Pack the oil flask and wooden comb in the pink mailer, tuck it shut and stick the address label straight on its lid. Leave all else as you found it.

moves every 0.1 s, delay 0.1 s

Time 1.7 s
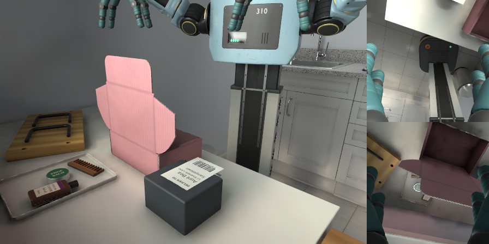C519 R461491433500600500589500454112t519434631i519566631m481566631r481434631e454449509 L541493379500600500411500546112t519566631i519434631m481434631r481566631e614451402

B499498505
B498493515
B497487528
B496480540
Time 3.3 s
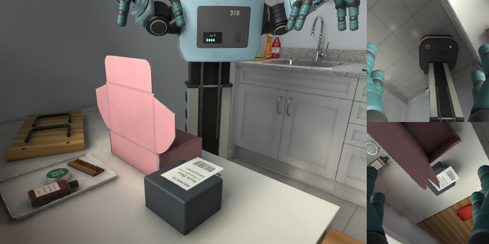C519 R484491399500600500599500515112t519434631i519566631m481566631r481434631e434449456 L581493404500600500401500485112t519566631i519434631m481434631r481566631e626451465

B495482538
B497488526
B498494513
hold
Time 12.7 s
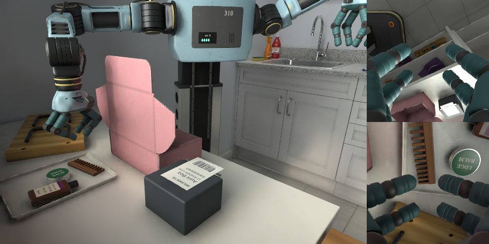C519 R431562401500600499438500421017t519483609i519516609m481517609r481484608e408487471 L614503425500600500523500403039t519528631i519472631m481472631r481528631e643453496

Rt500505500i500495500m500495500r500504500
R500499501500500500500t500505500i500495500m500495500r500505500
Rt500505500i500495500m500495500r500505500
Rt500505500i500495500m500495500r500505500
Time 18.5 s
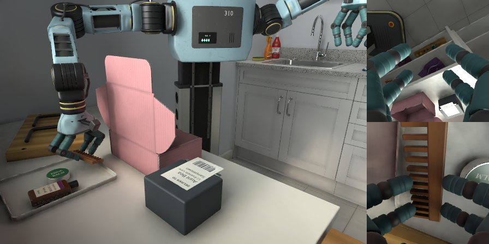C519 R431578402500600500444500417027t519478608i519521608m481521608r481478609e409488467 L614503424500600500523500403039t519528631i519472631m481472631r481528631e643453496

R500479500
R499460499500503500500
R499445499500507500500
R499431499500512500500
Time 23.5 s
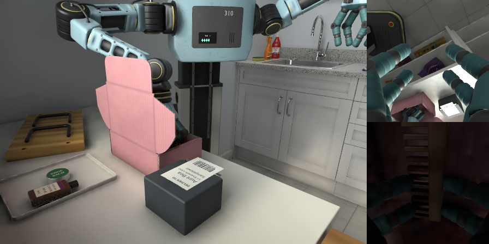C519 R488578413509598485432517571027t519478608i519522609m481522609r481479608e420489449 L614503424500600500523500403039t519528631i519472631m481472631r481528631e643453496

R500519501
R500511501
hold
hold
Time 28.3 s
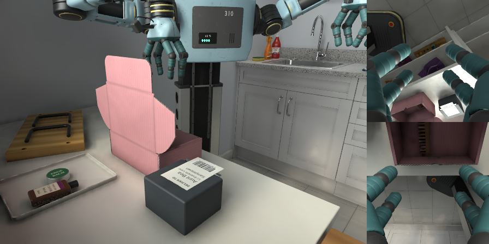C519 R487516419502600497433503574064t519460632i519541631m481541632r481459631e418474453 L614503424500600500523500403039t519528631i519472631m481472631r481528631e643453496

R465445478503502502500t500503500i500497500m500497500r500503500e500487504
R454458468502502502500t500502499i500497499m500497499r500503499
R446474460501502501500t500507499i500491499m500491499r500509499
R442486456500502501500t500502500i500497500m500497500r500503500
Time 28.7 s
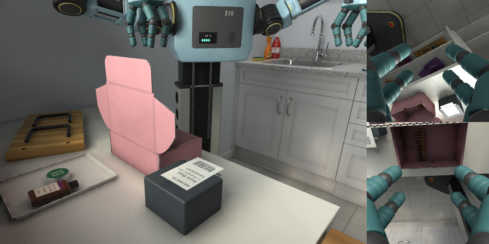C519 R474500410501600500434501575055t519464631i519536631m481536631r481464631e417472455 L614503424500600500523500403039t519528631i519472631m481472631r481528631e643453496

R441496454500502501500i500500501m500501500r500500501
R441504454t500498500i500503500m500503500r500497500
R443514455499502502500m500502500
R445523456499502502500i500501500r500499500
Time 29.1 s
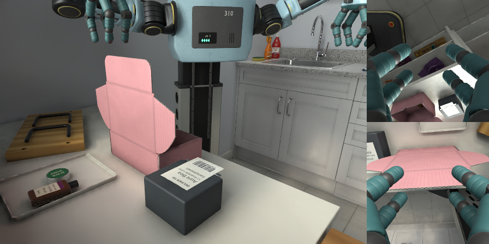C519 R454501394501600501436500577055t519464631i519536631m481536631r481464631e417473455 L614503424500600500523500403039t519528631i519472631m481472631r481528631e643453496

R449535459
R454545462499502501500e504506493
R462556468e503509494
R470562473e504510493
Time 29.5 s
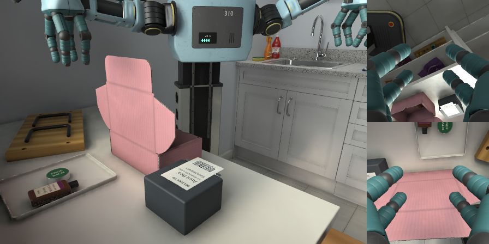C519 R438514381501600501437499578056t519464631i519536631m481536631r481464631e418476453 L614503424500600500523500403039t519528631i519472631m481472631r481528631e643453496

R477568478
R481571482
R484572484
R485571485
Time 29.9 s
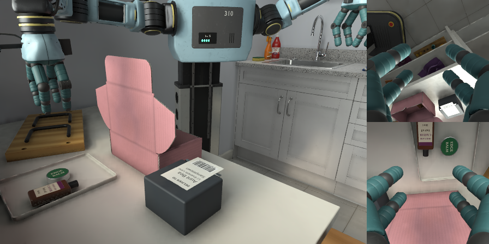C519 R431538374501600501438499578056t519464631i519536631m481536631r481464631e420481450 L614503424500600500523500403039t519528631i519472631m481472631r481528631e643453496

R487568487
R489563490
R493550494
R495536497
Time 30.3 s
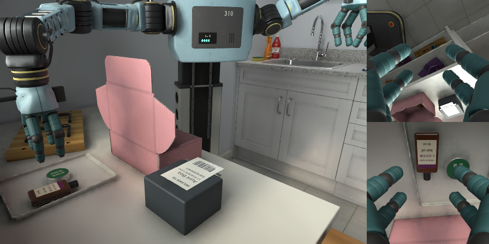C519 R427559370501600501438499578056t519464631i519536631m481536631r481464631e424487444 L614503424500600500523500403039t519528631i519472631m481472631r481528631e643453496

R498520500
hold
hold
hold
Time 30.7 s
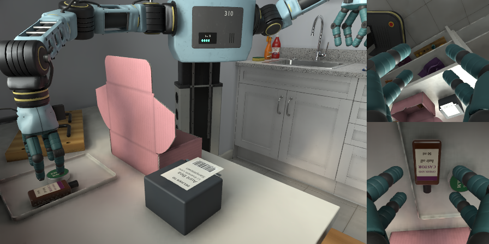C519 R426564370500600500438500578056t519464631i519536631m481536631r481464631e425489444 L614503424500600500523500403039t519528631i519472631m481472631r481528631e643453496

hold
R499504499
R498511498
R497520496
R496526496499500501500
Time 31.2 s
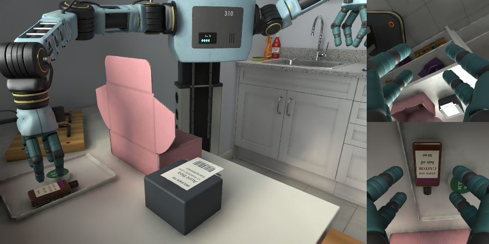C519 R426567369500600500438500578056t519464631i519536631m481536631r481464631e427490442 L614503424500600500523500403039t519528631i519472631m481472631r481528631e643453496

R497526496
R498523499
R500518500
R500515501
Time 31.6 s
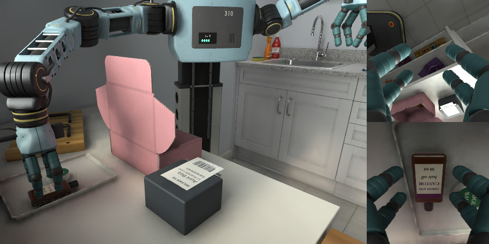C519 R425575367500600500438500578056t519464631i519536631m481536631r481464631e430495440 L614503424500600500523500403039t519528631i519472631m481472631r481528631e643453496

hold
hold
hold
hold
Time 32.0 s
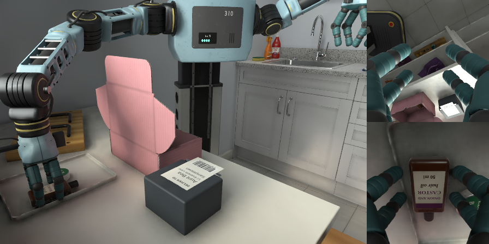C519 R425579367499600500438500578056t519464631i519536631m481536631r481464631e431496439 L614503424500600500523500403039t519528631i519472631m481472631r481528631e643453496

R500499502
Rt500505500i500495500m500495500r500505500
hold
R501500501t500505500i500495500m500495500r500505500
Rt500505500i500495500m500495500r500505500
Rt500505500i500495500m500495500r500501500
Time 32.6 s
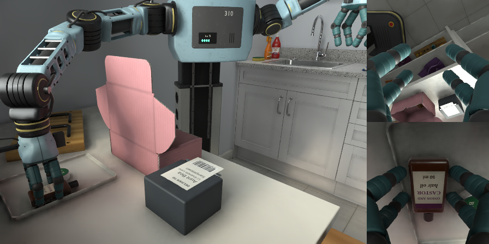C519 R425579367499600500438500578047t519469631i519532631m481532631r481467631e431496439 L614503424500600500523500403039t519528631i519472631m481472631r481528631e643453496

Rt500505500i500495500m500495500
Rt500502499i500495499m500496499r500505499
Rt500507498i500488497m500489497r500513497
Rt500512497i500481495m500482495r500520495
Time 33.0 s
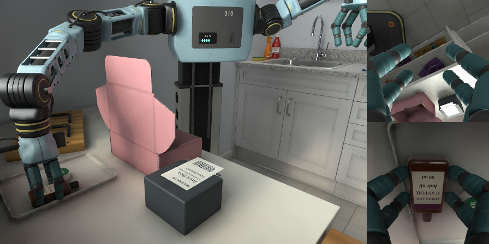C519 R425579367499600499438500578043t519471631i519530632m481529631r481469631e431496439 L614503424500600500523500403039t519528631i519472631m481472631r481528631e643453496

Rt500514497i500480495m500481495r500521495
Ri500480494
hold
Rt500512497r500519495
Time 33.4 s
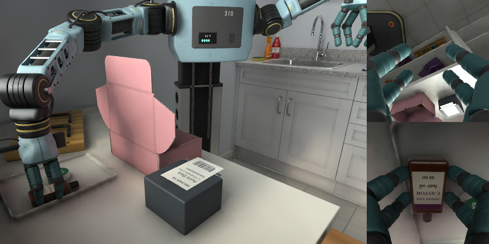C519 R425579367499600499438500578040t519472631i519529631m481528631r481471631e431496439 L614503424500600500523500403039t519528631i519472631m481472631r481528631e643453496

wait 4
R501498502
hold
hold
hold
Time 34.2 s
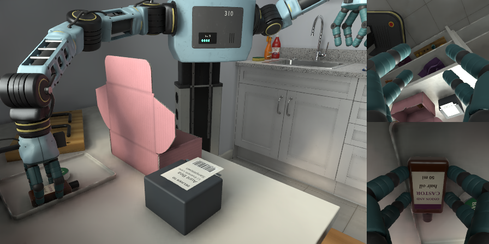C519 R425579367499600500438500578040t519472631i519529631m481528631r481471631e431496439 L614503424500600500523500403039t519528631i519472631m481472631r481528631e643453496

R500493501
R501485502
R503471504e490483506
R506459507
R508445510500503500500
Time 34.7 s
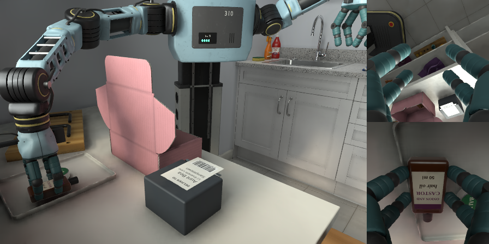C519 R425573368499600499438500578040t519472631i519529631m481528631r481471631e427491442 L614503424500600500523500403039t519528631i519472631m481472631r481528631e643452496

R510435513501507499500
R511428516501511499500
R513424518501513499500
R513423519501513500500
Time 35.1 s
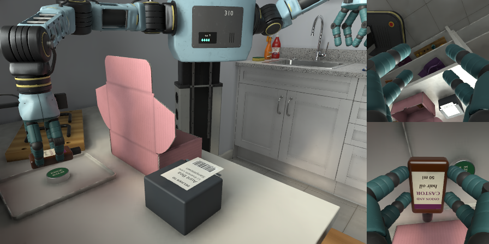C519 R429552372500600499444501583040t519472631i519529631m481528631r481471631e420483449 L614503424500600500523500403039t519528631i519472631m481472631r481528631e643452496

R514422519501514500500
R514423520501515500500
R517424522501516499500
R521427527501518499500e497484508
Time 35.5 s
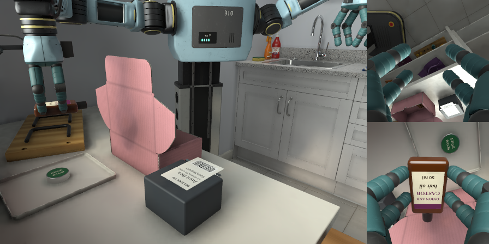C519 R433526378500600499459501591040t519472631i519529631m481528631r481471631e417478453 L614503424500600500523500403039t519528631i519472631m481472631r481528631e643452496

R526432533501520500500e498483507
R533440542501523500500
R539450549501526500500
R545463555501529499500
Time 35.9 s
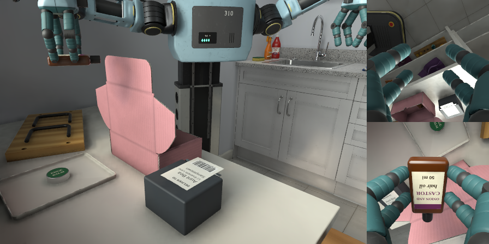C519 R442504389500600499482501598040t519472631i519529631m481528631r481471631e415474457 L614503424500600500523500403039t519528631i519472631m481472631r481528631e643453496

R548474558502530499500
R550486561502530499500
R551495562502531499500
R550506562501532499500
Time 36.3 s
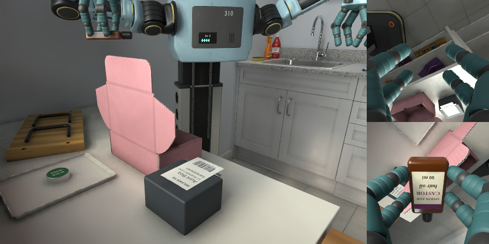C519 R459496408500600499516501599040t519472631i519529631m481528631r481471631e413474461 L614503424500600500523500403039t519528631i519472631m481472631r481528631e643453496

R547517560502533499500
R538536551502532499500
R526553539502529499500
R510567522502524499500
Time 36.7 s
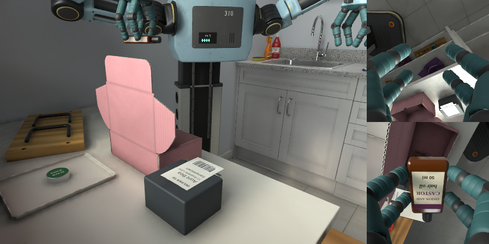C519 R474503426499600499551502586040t519472631i519529631m481528631r481471631e412476462 L614503424500600500523500403039t519528631i519472631m481472631r481528631e643453495

R497573508501519498500
R490576500501514498500
R487575497500510499500
R488572496500507500500
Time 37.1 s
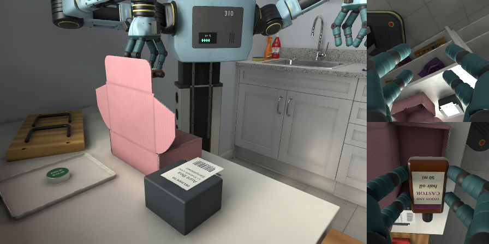C519 R474528429500600500569500572040t519472631i519529631m481528631r481471631e408484469 L614503424500600500523500403039t519528631i519472631m481472631r481528631e643453496

R489566496
R492553496
R494538498
R497521499
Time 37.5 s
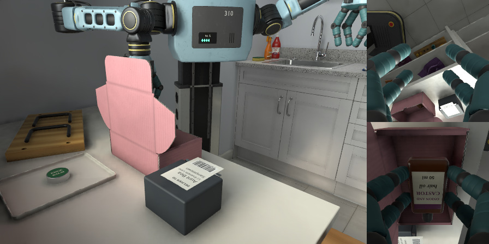C519 R470549427500600500572500569040t519472631i519529631m481528631r481471631e408486471 L614503424500600500523500403039t519528631i519472631m481472631r481528631e643453496

hold
hold
hold
hold
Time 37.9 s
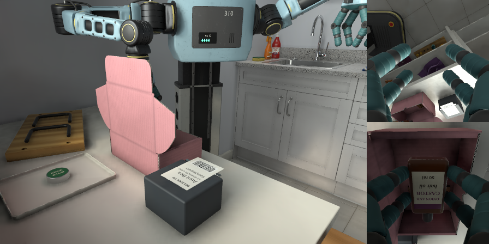C519 R470553427500600500572500569040t519472631i519529631m481528631r481471631e408487471 L614503424500600500523500403039t519528631i519472631m481472631r481528631e643453496

hold
R499500501
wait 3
R500505500
R500512499
R500525499
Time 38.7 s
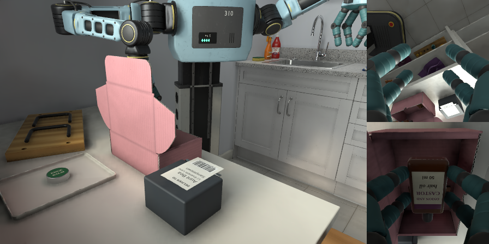C519 R469553426500600500572500569040t519472631i519529631m481528631r481471631e408487471 L614503424500600500523500403039t519528631i519472631m481472631r481528631e643453496

R500535498
R500543499
R499545500
R500540501
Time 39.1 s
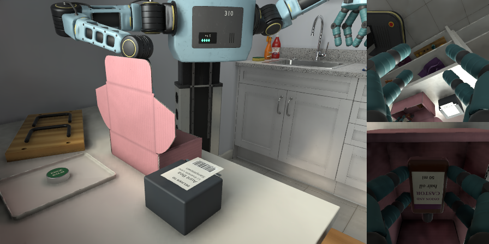C519 R469566426500600500572500569040t519472631i519529631m481528631r481471631e410488466 L614503424500600500523500403039t519528631i519472631m481472631r481528631e643453496

R500532502
R500523502
R500516502
R500509501
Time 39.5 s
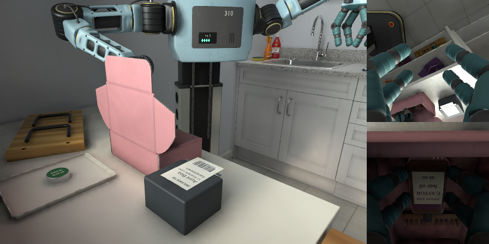C519 R469577426500600500572500569040t519472631i519529631m481528631r481471631e411490463 L614503424500600500523500403039t519528631i519472631m481472631r481528631e643453496

R500504501
hold
hold
hold
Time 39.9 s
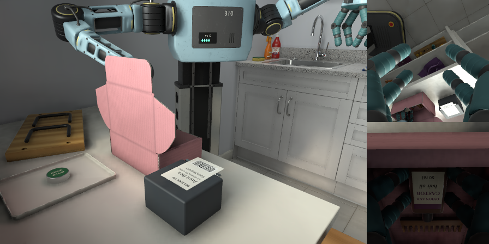C519 R469579426500600500572500569043t519471631i519530631m481529631r481470631e411490463 L614503424500600500523500403039t519528631i519472631m481472631r481528631e643453496

Rt500506499i500490498m500490498r500510498
Rt500499500i500499500m500499500r500499500
Rt500498500i500502500m500502500r500498500
Rt500496500i500504500m500504500r500496500
Rt500496500i500504500m500504500r500496500
Rr500497500
Ri500502500m500503500
Rt500499500
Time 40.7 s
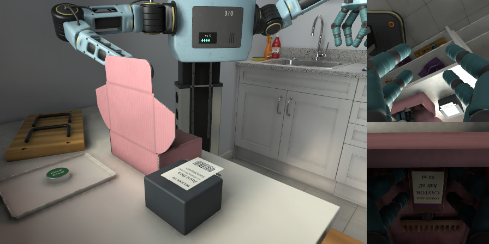C519 R469579426500600500572500569051t519466631i519534631m481533631r481466631e411490463 L614503424500600500523500403039t519528631i519472631m481472631r481528631e643453496

R500496501
R500490501
R500479501
R500465501
R502452501500499500500
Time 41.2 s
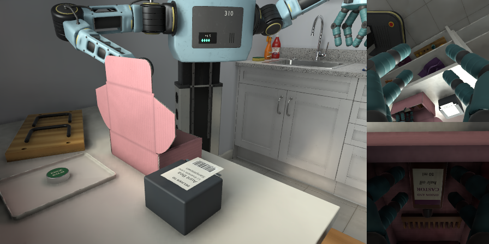C519 R469575426500600500572500569052t519466631i519534631m481534631r481466631e410489465 L614503424500600500523500403039t519528631i519472631m481472631r481528631e643453496

R504443500500497500500
R510439498501490500500
R518440494501481500500
R526442490501472500500
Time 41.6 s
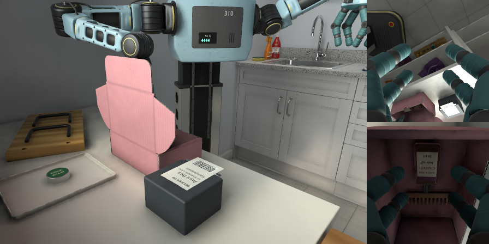C519 R471556425500600500568500573052t519466631i519534631m481534631r481466631e409486467 L614503425500600500523500403039t519528631i519472631m481472631r481528631e643453495

R532446488501466500500e518484467
R534448486500463500500e521481464
R535449486500462500500e525477463
R534449486500463500500
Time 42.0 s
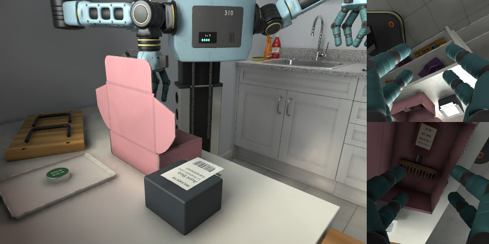C519 R481538420500600500535500594052t519466631i519534631m481534631r481466631e415481456 L614503424500600500523500403039t519528631i519472631m481472631r481528631e643453495

R533450487500464500500
R529457489500468500500
R523467492500475500500
R515479495500484500500
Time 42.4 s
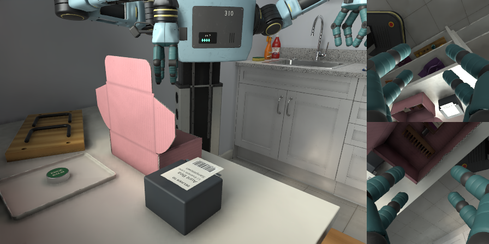C519 R491523416500600500499500600052t519466631i519534631m481534631r481466631e422475448 L614503424500600500523500403039t519528631i519472631m481472631r481528631e643453496

R507489498
hold
hold
hold
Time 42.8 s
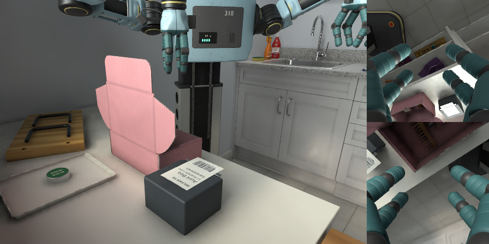C519 R495518414500600501485499599052t519466631i519534631m481534631r481466631e425473445 L614503424500600500523500403039t519528631i519472631m481472631r481528631e643453496

hold
B500501498
B500503492
B501507482
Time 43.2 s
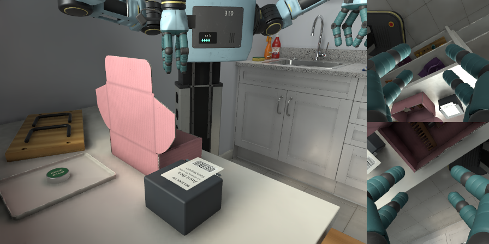C519 R494518415500600501486499599052t519466631i519534631m481534631r481466631e425473446 L614503424500600500522500402039t519528631i519472631m481472631r481528631e643453495

B501511471
B501514462
B501517453
B502520445
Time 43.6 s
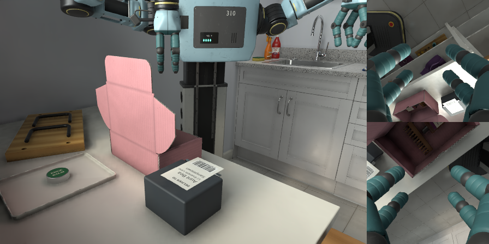C519 R489518419500600501496499600052t519466631i519534631m481534631r481466631e423473457 L609503416500600500512500401039t519528631i519472631m481472631r481528631e645453484

B503523437
B503526431
B503528426
B504529422
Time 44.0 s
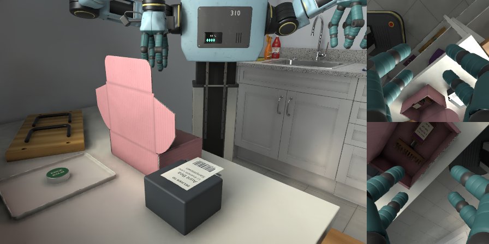C519 R479518430500600501516499599052t519466631i519534631m481534631r481466631e422473479 L597503403500600500492500400039t519528631i519472631m481472631r481528631e645453462

B504530418
B504531415
B504532414
B505531415
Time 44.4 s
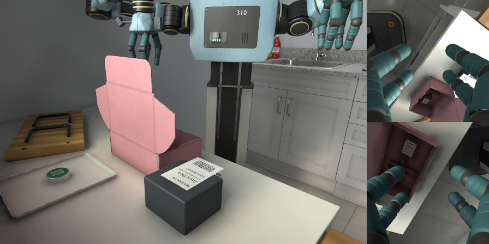C519 R471518444500600501539499592052t519466631i519534631m481534631r481466631e428473506 L578503391500600500469500405039t519528631i519472631m481472631r481528631e640453436

B504531417
B504530419
B503529422
B503526427
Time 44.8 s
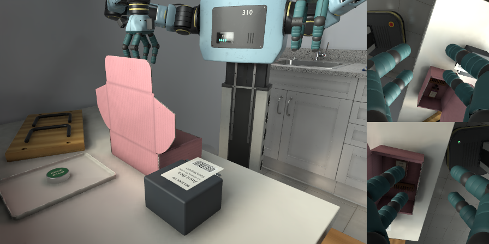C519 R467518460500600501559499581052t519466631i519534631m481534631r481466631e439473530 L559503383500600500447500415039t519528631i519472631m481472631r481528631e629453413

B503524434
B503522441
B502520448
B501516456
